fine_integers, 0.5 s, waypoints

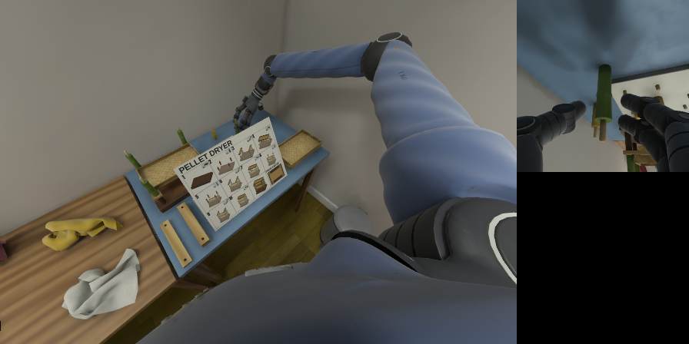R 932 -182 864, -2 65 -76, -100 -2 0, 43, tips 0 -34 177, 15 33 178, -15 32 178. Base. Camera 128 -31 1479, 57 -20 -80, -33 -94 0
93230,-18199,86414,-18318,17957,6819,4320,0,-3350,17696,1517,3252,17808,-1517,3187,17819,0,0,0

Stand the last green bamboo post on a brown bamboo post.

93532,-17963,86789,-21885,21412,1329,4276,0,-3333,17691,1517,3204,17801,-1517,3230,17813,0,-3,3
